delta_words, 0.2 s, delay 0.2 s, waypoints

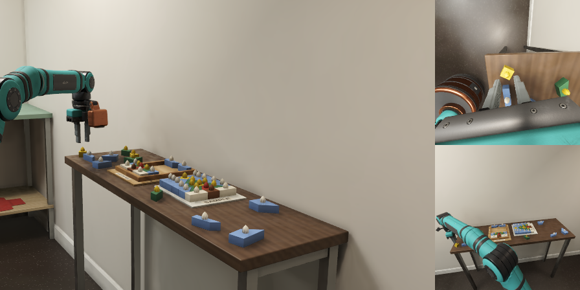R -519 366 1943, 0 100 0, 70 0 72, 28. Camera 437, 0 19 98, 100 -3 0

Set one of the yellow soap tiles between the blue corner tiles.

R left 2 down 1 away 2 tipaway 0
